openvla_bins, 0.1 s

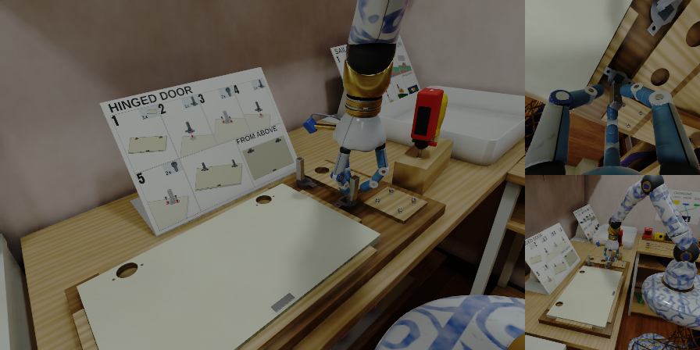R 179 17 622, 4 85 53, 76 -37 54, 28, tips 0 -23 146, 19 11 146, -19 11 146. Base. Camera 416, -9 -87 -48

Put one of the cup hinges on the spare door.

128 131 130 128 128 128 49 128 128 128 128 128 128 128 128 128 128 128 128
